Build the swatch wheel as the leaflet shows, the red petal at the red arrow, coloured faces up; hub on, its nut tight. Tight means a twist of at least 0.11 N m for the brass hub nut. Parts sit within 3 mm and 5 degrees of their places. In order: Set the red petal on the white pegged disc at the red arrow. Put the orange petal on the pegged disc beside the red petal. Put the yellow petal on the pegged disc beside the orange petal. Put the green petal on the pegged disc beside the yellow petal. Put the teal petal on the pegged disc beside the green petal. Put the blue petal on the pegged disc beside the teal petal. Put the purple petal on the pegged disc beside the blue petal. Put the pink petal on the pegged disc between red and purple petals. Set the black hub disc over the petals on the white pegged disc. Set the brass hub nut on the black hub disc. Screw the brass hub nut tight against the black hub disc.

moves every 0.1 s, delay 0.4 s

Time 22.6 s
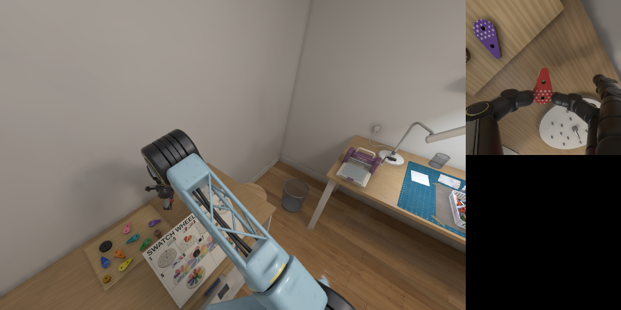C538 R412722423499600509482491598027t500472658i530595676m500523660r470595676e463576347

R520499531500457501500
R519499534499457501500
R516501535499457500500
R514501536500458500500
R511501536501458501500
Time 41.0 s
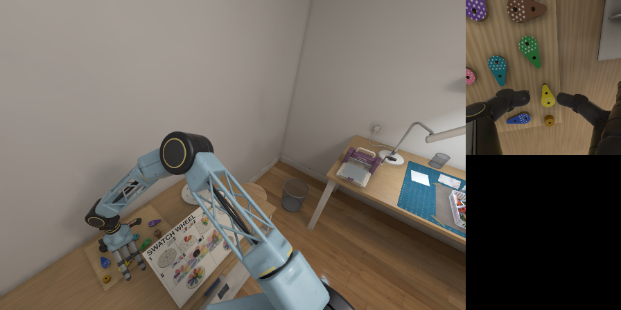C538 R379722348506600494567492426042t500466658i530624657m500532660r470625657e467582355

R500509500
hold
hold
hold
hold
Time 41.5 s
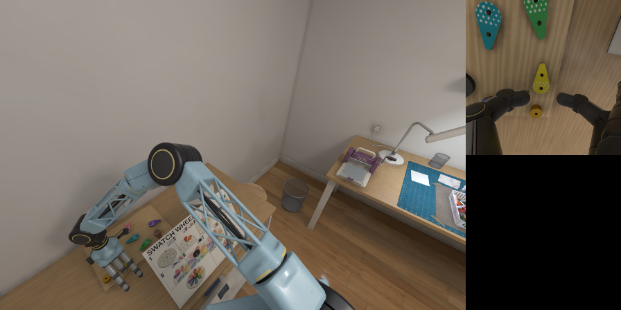C538 R374727338508600495581491441042t500466658i530624657m500532660r470625657e460588351

R500506500499500501500
R500512500
R501515500
R500514500500501500500
R500511500
R500508500
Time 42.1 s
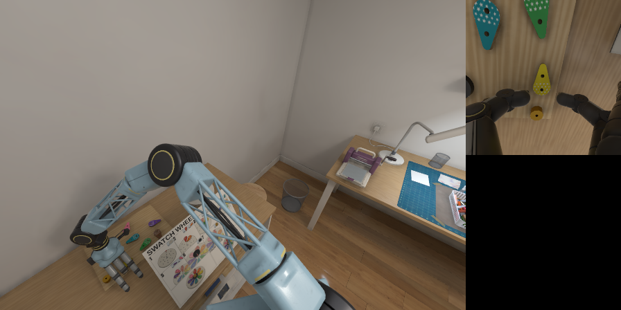C538 R373729338507600495580492441042t500466658i530624657m500532660r470625657e460589351

hold
hold
hold
Rt500504500m500497500
Rt500508500m500493500
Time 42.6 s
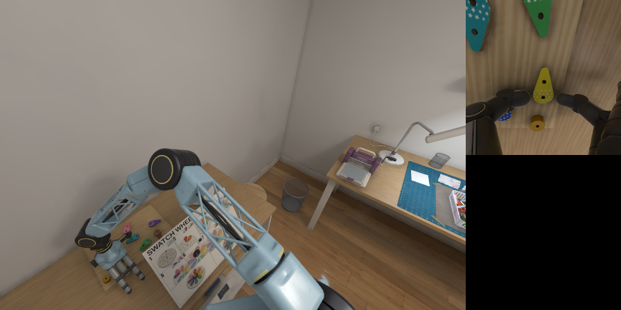C538 R373735338507600494580491441042t500466658i530624657m500532660r470625657e459593352

Rt500510500m500490500
Rt500501500m500499500
Rt500502499i500495504m500497498r500497502
Ri500493506m500497498r500495505
R500498500t500502499i500493506m500496498r500493506
